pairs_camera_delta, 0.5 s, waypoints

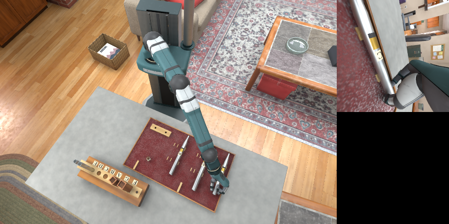R 245 408 1050, -26 82 52, 89 41 -20, 11, tips 15 28 124, 15 65 126, 6 44 74. Base. Camera 1154, -5 -45 -89

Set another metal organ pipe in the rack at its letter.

position x=+0 y=+0 z=+0 rotation rx=+0.0 ry=+0.0 rz=+0.1 grip=-11 thumb thumb_x=+1 thumb_y=+11 thumb_z=-2 index index_x=+1 index_y=-11 index_z=-3 middle middle_x=+0 middle_y=+0 middle_z=-3 | base forward=+0 left=+0 turn_left=+0.0
